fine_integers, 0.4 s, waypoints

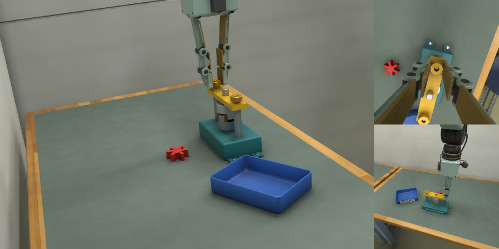R 780 -137 164, 0 0 -100, -100 -9 0, 26. Camera 1197 1045 510, -25 -90 -35, -95 30 -10
77956,-13684,16391,23181,-21196,30,2637

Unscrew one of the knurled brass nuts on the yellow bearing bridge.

77958,-13693,16482,29002,-12084,-3,1799
